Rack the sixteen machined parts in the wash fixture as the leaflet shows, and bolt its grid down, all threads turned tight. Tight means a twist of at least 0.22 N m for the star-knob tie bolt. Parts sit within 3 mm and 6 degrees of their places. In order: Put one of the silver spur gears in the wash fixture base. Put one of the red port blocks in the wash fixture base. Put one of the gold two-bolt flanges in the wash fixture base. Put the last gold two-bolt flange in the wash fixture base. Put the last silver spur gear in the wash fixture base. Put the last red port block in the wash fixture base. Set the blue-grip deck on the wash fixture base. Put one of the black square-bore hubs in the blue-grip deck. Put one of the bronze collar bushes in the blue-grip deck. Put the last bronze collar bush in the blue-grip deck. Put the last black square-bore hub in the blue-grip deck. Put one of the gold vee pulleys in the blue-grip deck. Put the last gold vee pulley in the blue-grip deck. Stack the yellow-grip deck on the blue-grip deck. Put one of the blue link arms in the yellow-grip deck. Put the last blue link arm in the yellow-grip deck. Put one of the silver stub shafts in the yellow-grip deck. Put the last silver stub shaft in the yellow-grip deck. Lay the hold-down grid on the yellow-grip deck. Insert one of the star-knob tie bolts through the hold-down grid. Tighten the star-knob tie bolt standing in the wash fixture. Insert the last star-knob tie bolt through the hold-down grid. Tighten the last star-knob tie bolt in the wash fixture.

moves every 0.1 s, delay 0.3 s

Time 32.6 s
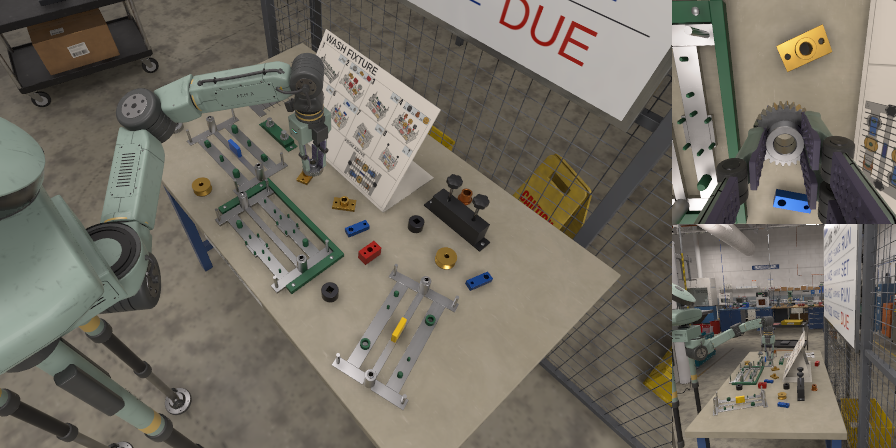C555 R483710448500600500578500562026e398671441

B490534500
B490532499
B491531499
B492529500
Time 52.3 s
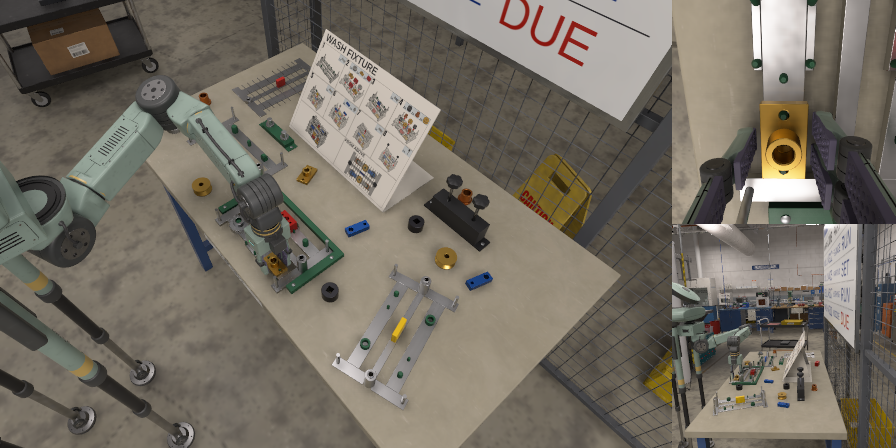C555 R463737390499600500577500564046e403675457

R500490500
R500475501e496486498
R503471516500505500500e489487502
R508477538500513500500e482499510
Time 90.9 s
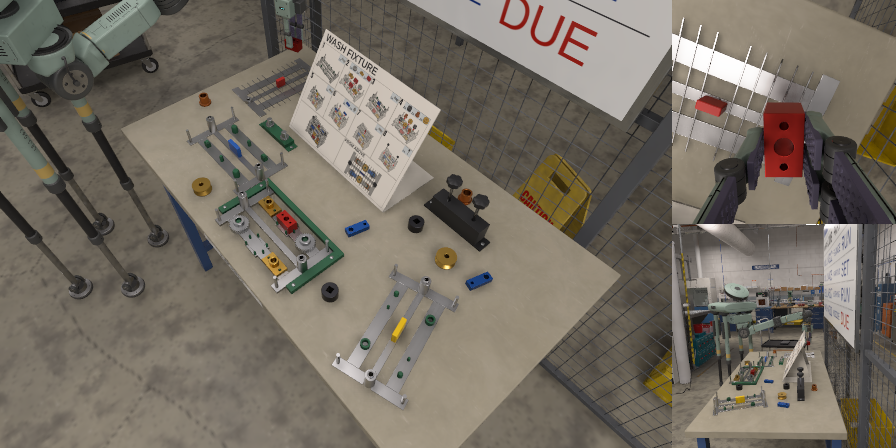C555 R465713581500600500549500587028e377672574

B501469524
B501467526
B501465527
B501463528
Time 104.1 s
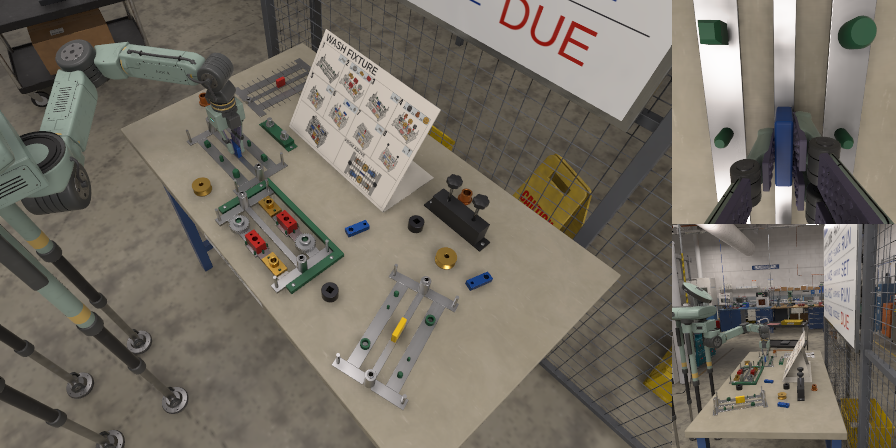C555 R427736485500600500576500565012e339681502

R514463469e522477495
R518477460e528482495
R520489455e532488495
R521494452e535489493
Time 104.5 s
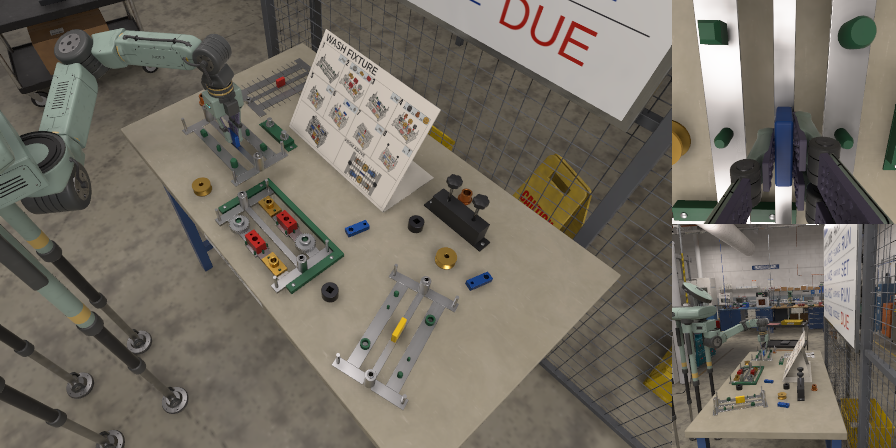C555 R430719479500600500576500566012e342674501

R521496452e537489491
R521497452e538489489
R522497451e540491487
R522496452500501499500e540491484
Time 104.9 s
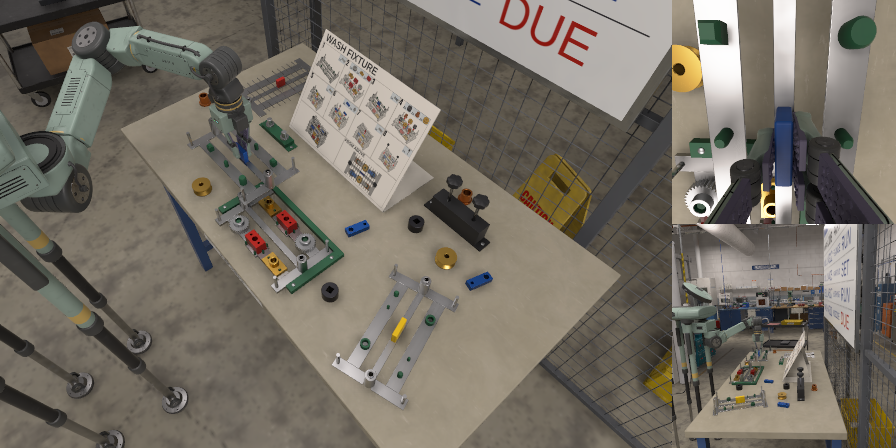C555 R439715459499600500576500566012e357667498

R521496452e543501484
R521497452e546509483
R521498453e542505480
R520500454499501500500e538499476
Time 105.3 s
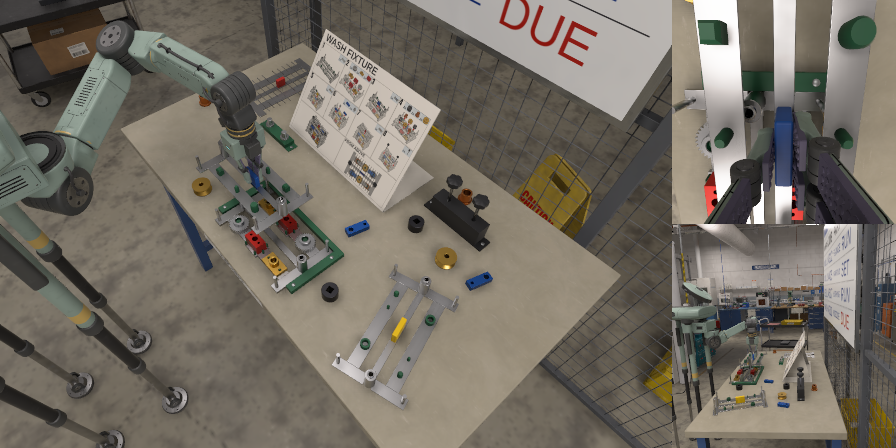C555 R449715437500600501576500565012e375663492

R515503464e528498480
R510506476e518501487
R505504488e508501494
Re502501499
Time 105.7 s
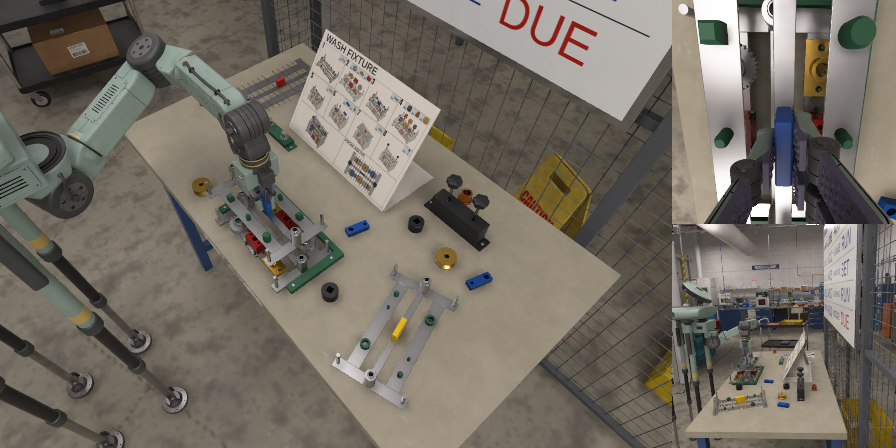C555 R458716417499600500576500565012e394665483

hold
hold
hold
hold
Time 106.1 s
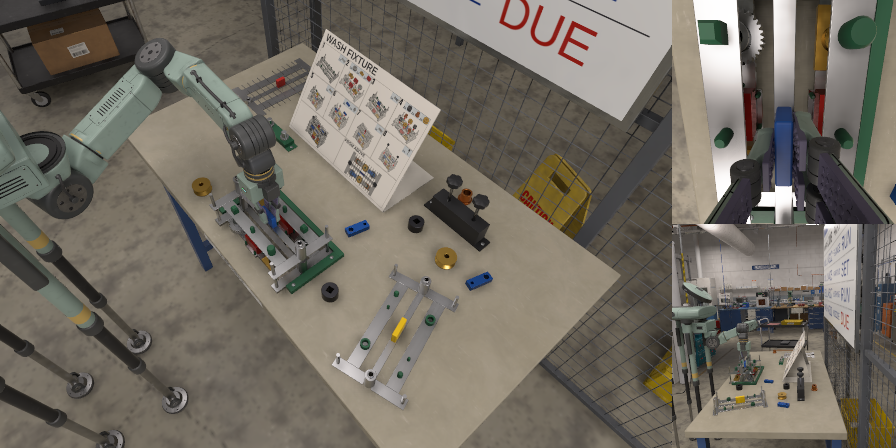C555 R460719412500600500576500565012e400666479

R500498500
R500500501
R500502501499501500500
R499502501
R499502500
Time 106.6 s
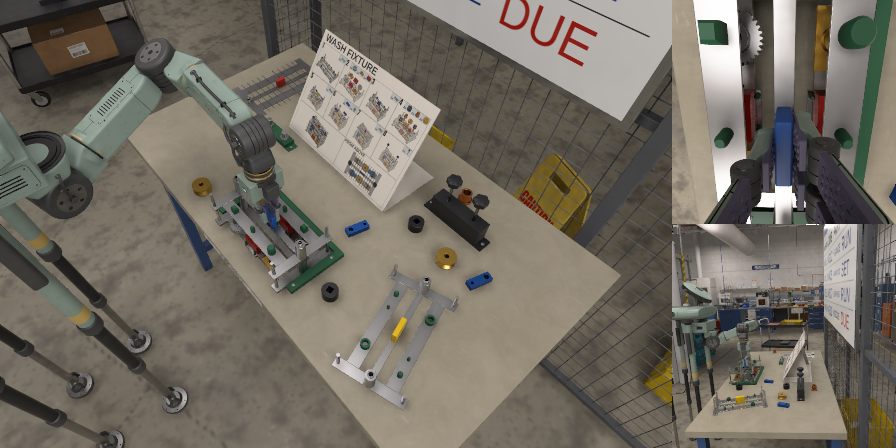C555 R460719412500600500576500565012e400666479

R500501499
R500501499
R499501500e498499501
Re499498500
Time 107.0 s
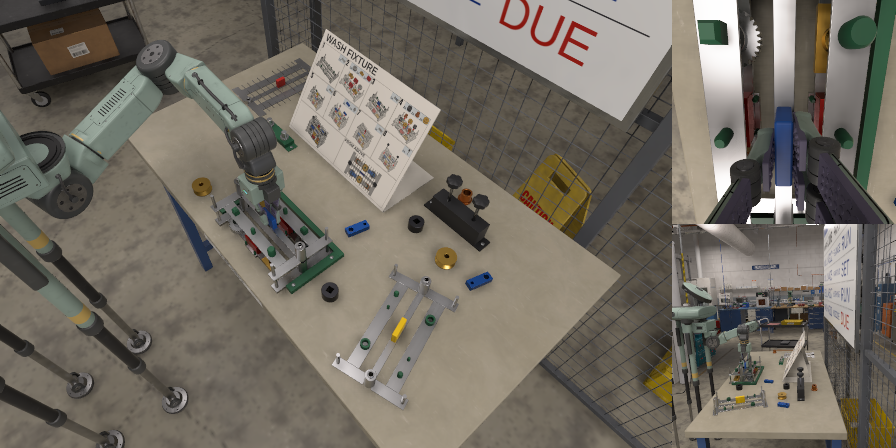C555 R460722413499600499577501564012e400667480

hold
hold
hold
R500497500
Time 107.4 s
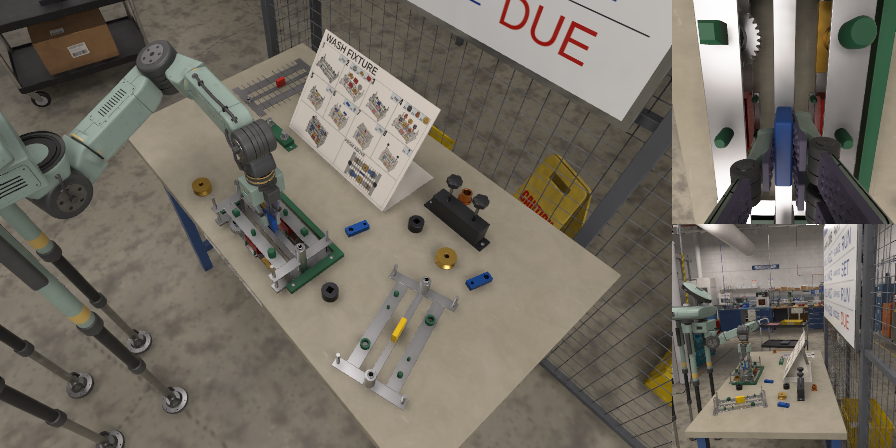C555 R460723413500600499577501564012e400668480

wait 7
R500500500500500500532
hold
hold
hold
hold
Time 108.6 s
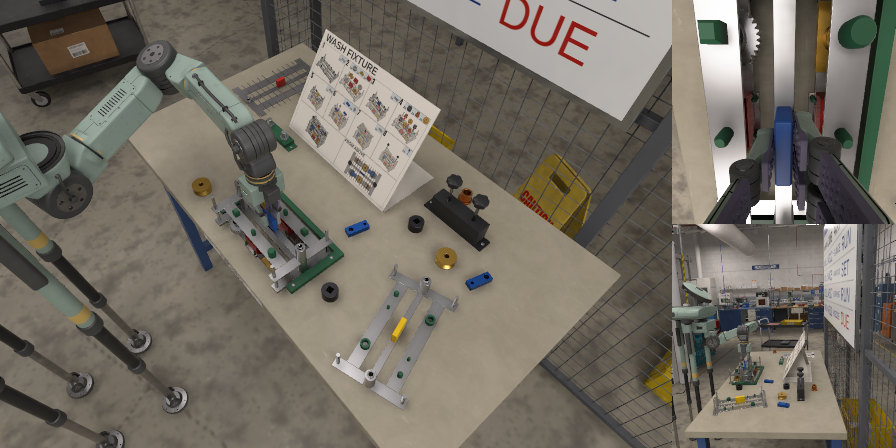C555 R460722413500600499577501564015e400668480

R499500500
R500497500
R500484500
R503471497
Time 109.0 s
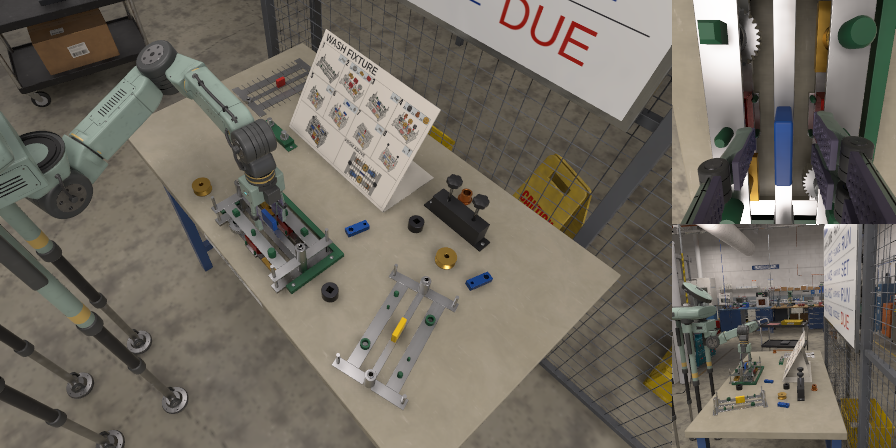C555 R460722413500600499577501564044e400668480

R516469483e515484479
R530474467501500500500e529484463
R539484456e538491453
R542494453e539499449
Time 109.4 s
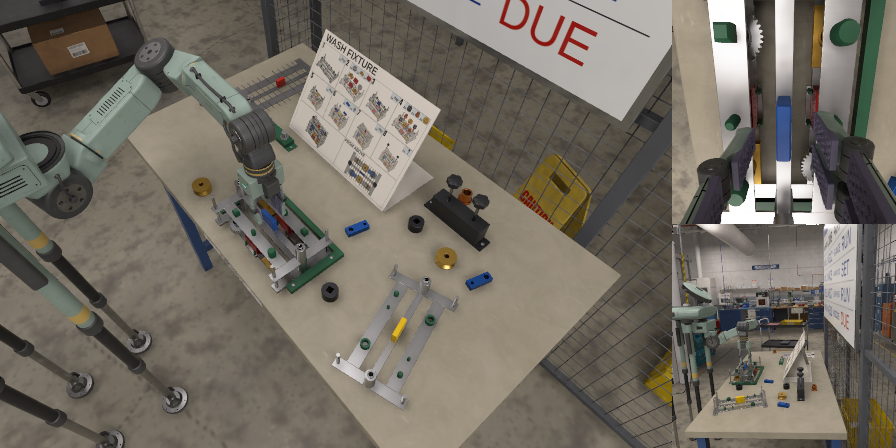C555 R461714411500600499577501564044e400665479

R544504451e538505446
R544514451e534511445
R540525455e529517449
R535533461e523521455
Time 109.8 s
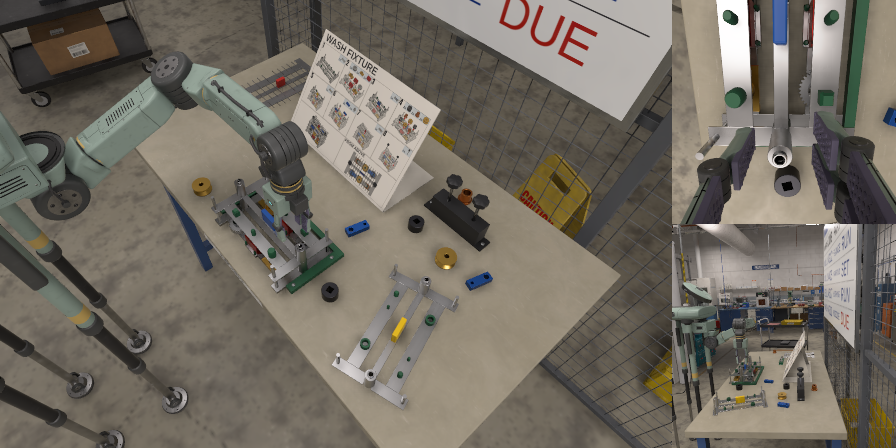C555 R478708392499600500577501564044e415661460

R524536474
R512533488
R504519496
R501506500
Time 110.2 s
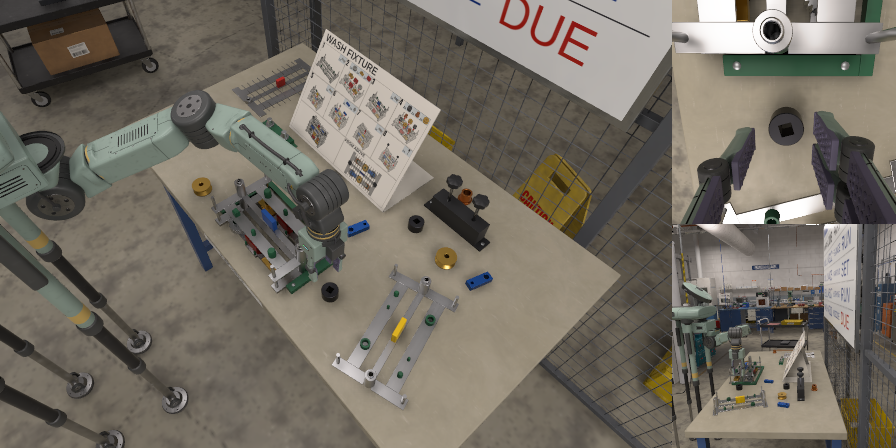C555 R495719373498600500577501564044e429668436

hold
hold
R500512500500500499512
R500522500
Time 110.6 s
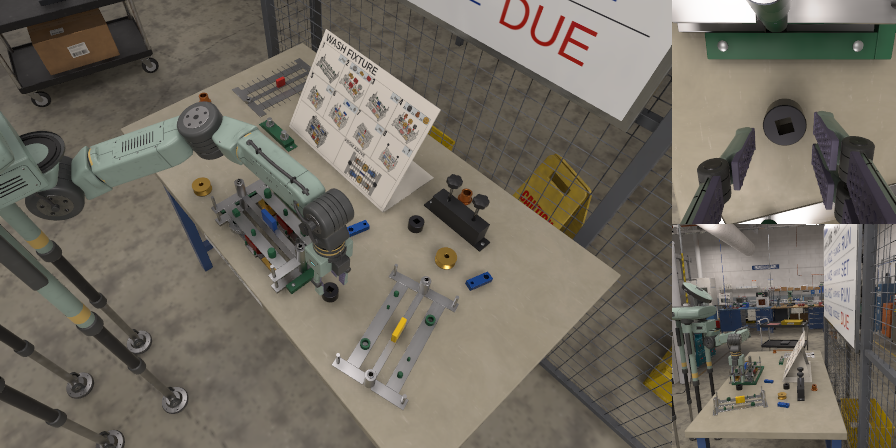C555 R496726372499600500577500564044e431673433

R500524500e502509503
R500520500e501506502
R500511500
R500504500
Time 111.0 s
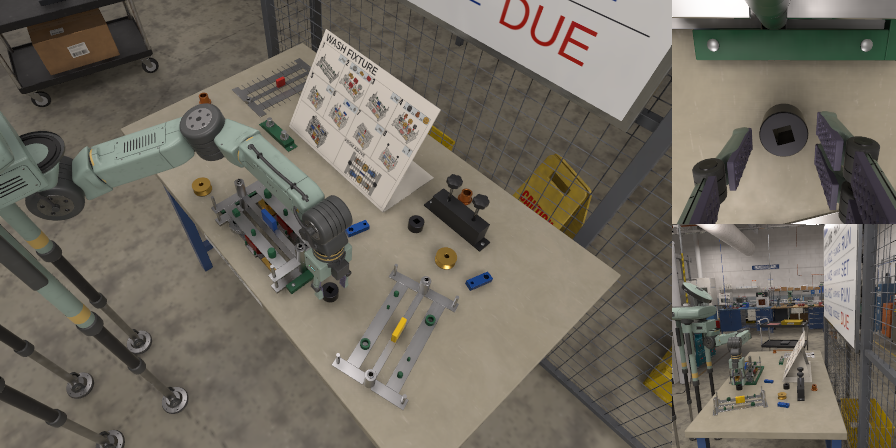C555 R496732372500600500577500564052e431676435

hold
R500500500
R500500500500500500474
hold
hold
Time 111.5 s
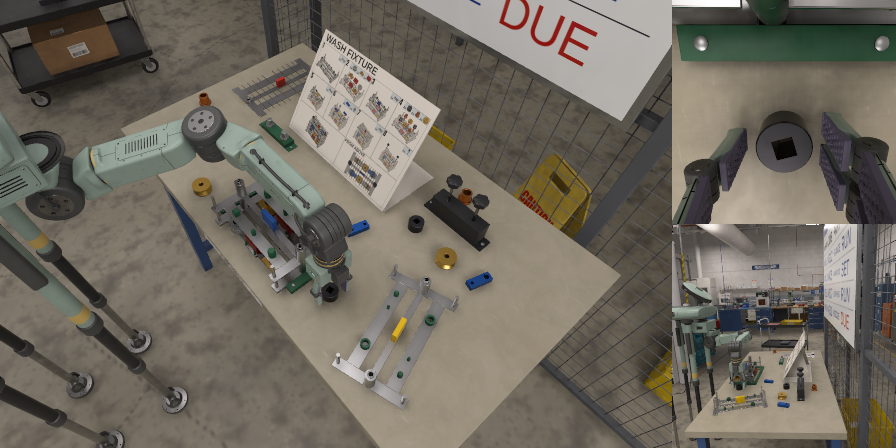C555 R496737372500600500577500564056e431678435

hold
hold
hold
hold
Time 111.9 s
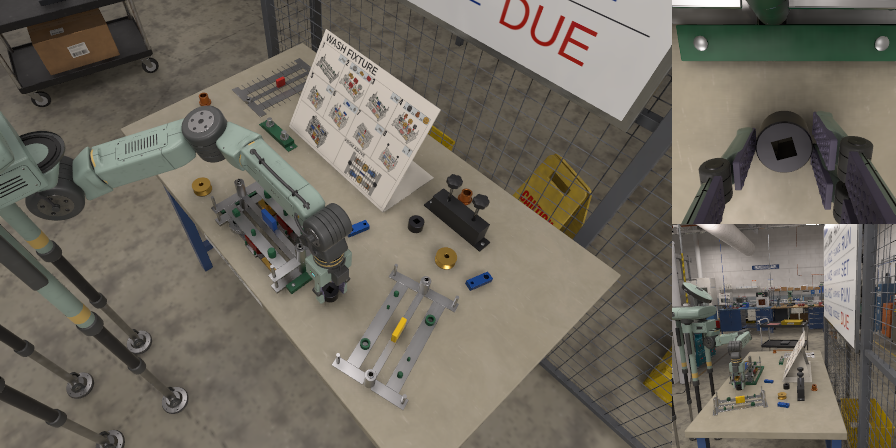C555 R496737372500600500577500564039e431678435

hold
R500497500
R500484500
R500468500
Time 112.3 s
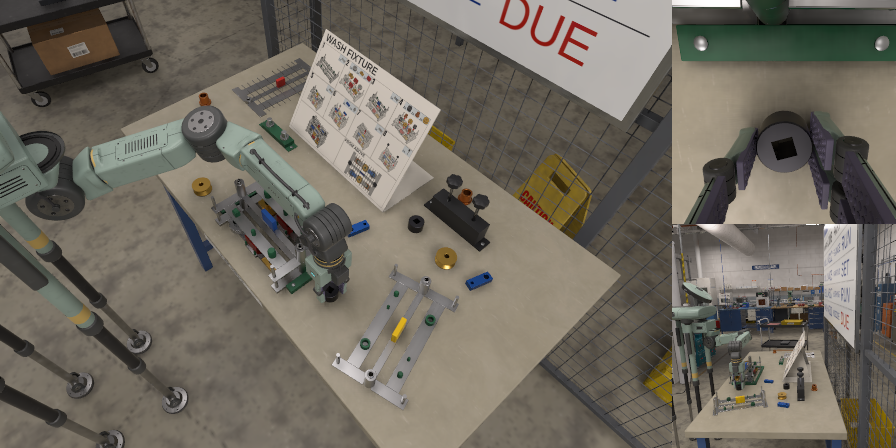C555 R496737372500600500577500564039e431678435

R500451500500502500500e496478492
R498443501500504500500e494473491
R491445507500504500500e491473501
R483455514500504500500e489477513
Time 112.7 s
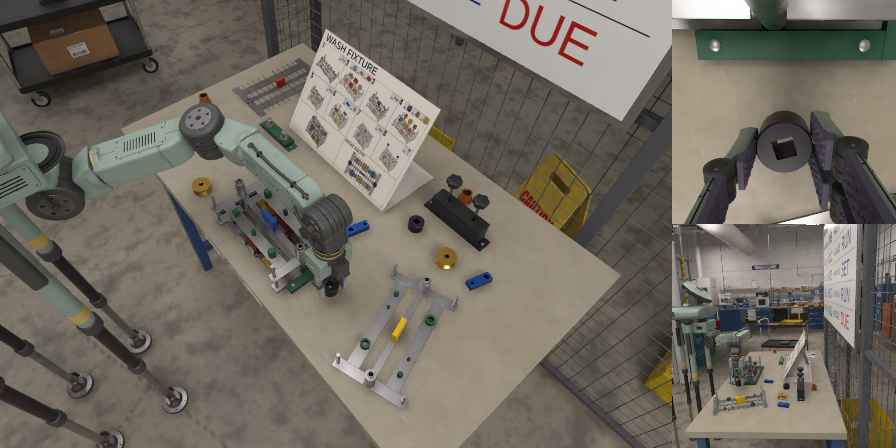C555 R496727372500600500577500564038e431675435

R472470524500505501500e484482531
R463488531500505501500e479489545
R457500536500505501500e474494553
R454506538500506501500e472499553
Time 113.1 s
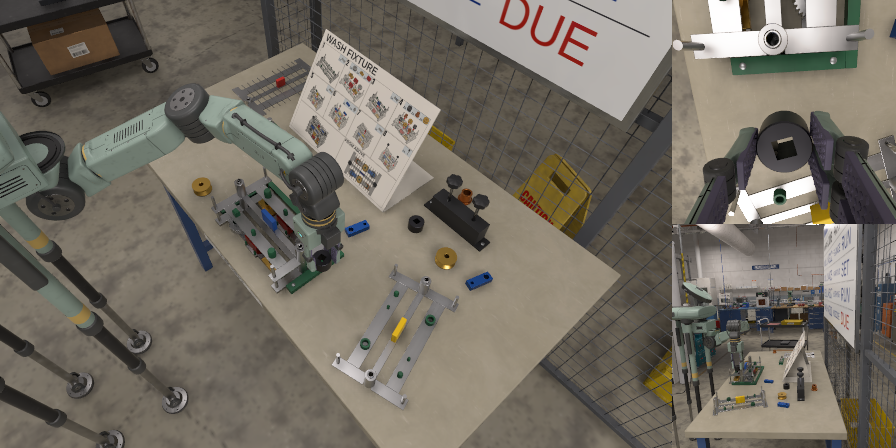C555 R491706376501600500581499559038e427664436

R454508538500506501500e469502550
R452510539500506501500e465503548
R452510539500506502500e462504545
R452509539500505502500
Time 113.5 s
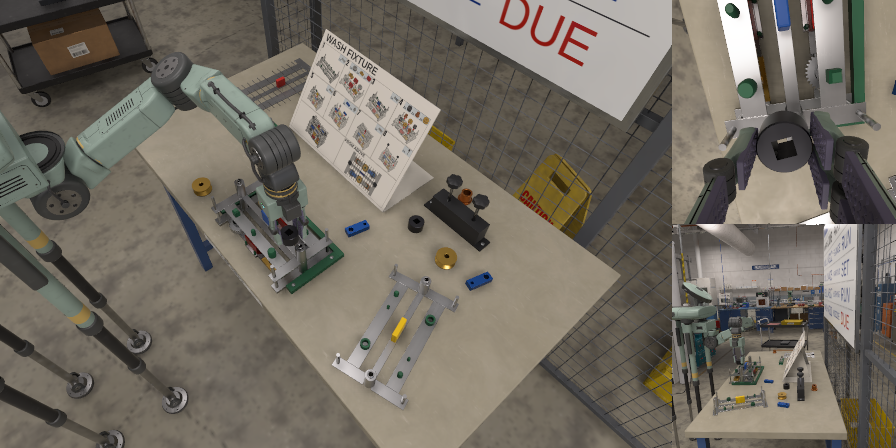C555 R472706392501600500586499551038e416660457

R454510537500504501500
R458511535500504501500e460512534
R468513527e468511525
R479514516501502501500e480509515
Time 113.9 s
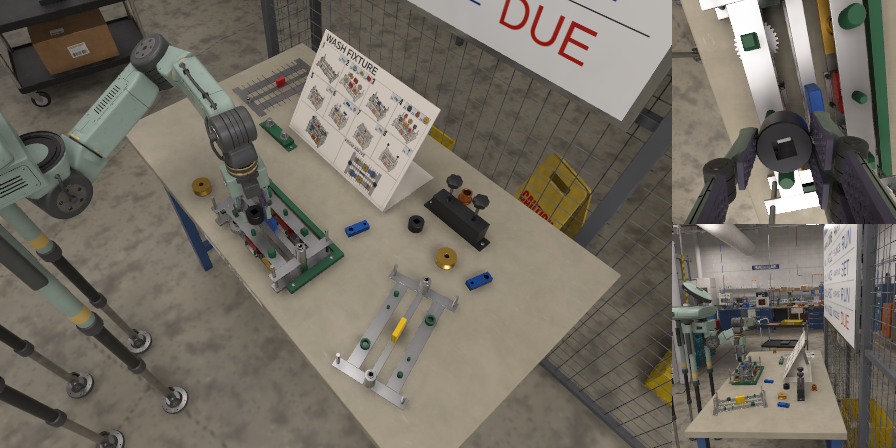C555 R451710409501600500590499544038e399662478

R490510508
hold
hold
hold
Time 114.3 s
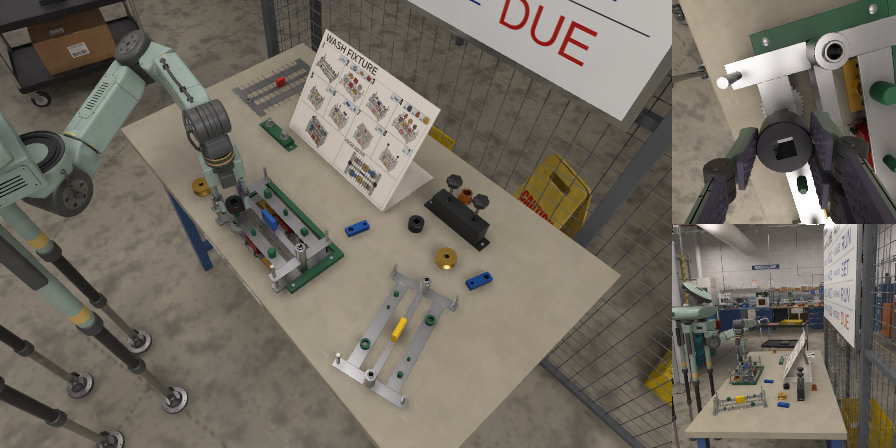C555 R439716419501600500591499540038e385667490

R500501500
R500503500
R500505500499500500500
R500505500
R500505501
